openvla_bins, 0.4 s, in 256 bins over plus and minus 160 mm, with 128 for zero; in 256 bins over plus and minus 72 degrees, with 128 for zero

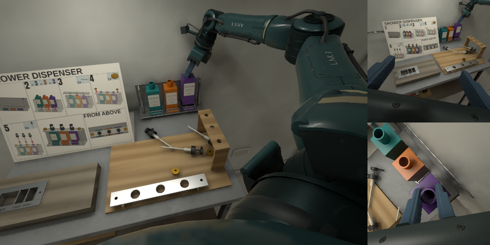R 18 -203 703, -39 58 72, 30 -66 69, 23. L -402 175 6, 16 -42 90, 96 28 -4, 110. Base. Head -40 44. Camera 535, 0 -72 -69

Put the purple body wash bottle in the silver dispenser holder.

128 130 131 128 128 128 0 128 128 128 128 128 128 255 128 128 128 128 128
